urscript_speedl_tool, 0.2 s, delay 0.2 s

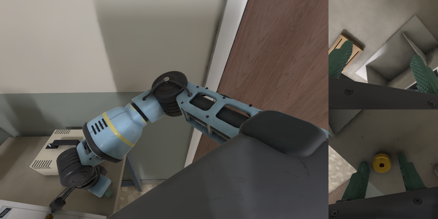R -223 543 136, 0 100 0, -91 0 41, 45. L -469 243 -38, 0 100 0, 86 0 51, 90. Base. Camera 565, 0 70 71, 100 0 0

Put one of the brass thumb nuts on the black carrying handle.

speedl(in_tool([0.000, 0.000, -0.010, 0.00, 0.00, 0.00]), a=5) # right
rq_move(255) # right
speedl(in_tool([0.000, 0.000, 0.000, 0.00, 0.00, 0.00]), a=5) # left
rq_move(46) # left
set_base([0.000, 0.000, 0.00])
